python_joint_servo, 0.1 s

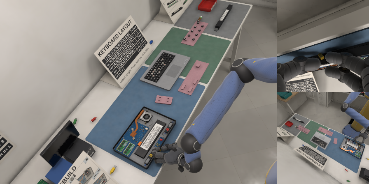R joints 57 -1 -107 96 -51 -90 79, 613 279 20, 81 12 -58, 1 98 22, 8, tips 0 -16 158, 15 14 159, -15 15 160. Torso joints 835. Base. Camera 89 583 1239, 58 -28 -77, -58 -80 -14
arm.servo_j([0.989, -0.011, -1.873, 1.683, -0.899, -1.571, 1.387])
arm.gripper.move(0.008)
arm.move_thumb(0.000, -0.016, 0.158)
arm.move_index(0.015, 0.014, 0.159)
arm.move_middle(-0.015, 0.015, 0.160)
torso.move(0.835)
base.move(0.000, 0.000, 0.000)

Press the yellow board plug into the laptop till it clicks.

arm.servo_j([0.984, -0.015, -1.867, 1.665, -0.900, -1.572, 1.381])
arm.gripper.move(0.009)
arm.move_thumb(0.000, -0.016, 0.159)
arm.move_index(0.015, 0.015, 0.160)
